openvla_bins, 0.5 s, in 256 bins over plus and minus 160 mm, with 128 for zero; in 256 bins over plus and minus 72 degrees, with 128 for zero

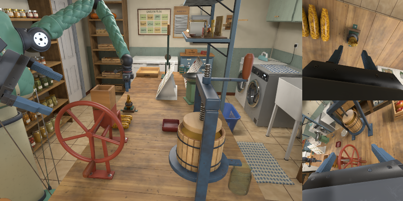R -250 -21 477, 73 39 56, 12 73 -67, 110. L -171 -89 1411, 0 92 39, 11 -39 91, 58. Base. Camera 650, -1 -92 -39

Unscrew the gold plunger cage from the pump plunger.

129 128 129 128 128 128 255 128 189 154 127 139 133 133 128 128 128
